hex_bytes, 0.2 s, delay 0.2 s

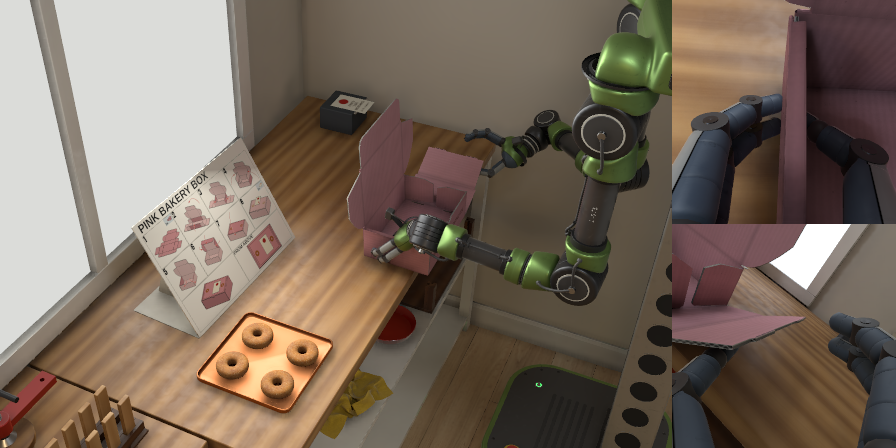R 380 1317 2036, -100 2 -3, -3 -60 80, 78, tips 0 -48 145, 12 46 147, -12 46 147. L 115 1384 1688, -59 74 33, 47 -1 88, 3, tips 0 13 143, 12 -8 145, -12 -7 145. Base. Camera 1414, 0 61 79, 100 0 0

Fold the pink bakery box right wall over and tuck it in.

96375192387B78995E608800800800800800800800800800800800800800800800FFF800800800800800800800800800800800800
